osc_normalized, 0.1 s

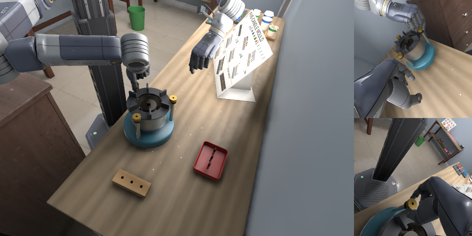R 342 -14 170, 0 0 -100, -90 44 -1, 10, tips 15 29 124, 16 65 125, 7 44 68, -10 40 60, -21 40 54. L 385 234 191, 0 0 -100, -26 97 0, 21, tips 15 -22 125, 15 -72 125, 7 -43 74, -10 -40 66, -21 -39 60. Base. Camera 847 -221 649, -48 41 -77, 55 83 10

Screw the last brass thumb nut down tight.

[0.000, 0.000, 0.000, 0.009, 0.004, -0.293, 1.00, 0.000, 0.000, 0.000, 0.000, 0.000, 0.000, 0.000, 0.000, -0.012, 0.000, 0.000, 0.000, -0.002, 0.008, -0.013, -0.001, -0.002, 0.001, 0.000, 0.000, 0.000, 0.56, 0.000, 0.000, 0.000, 0.000, 0.000, 0.000, 0.000, 0.000, 0.000, 0.000, 0.000, 0.000, 0.000, 0.000, 0.000, 0.000, 0.000, 0.000]
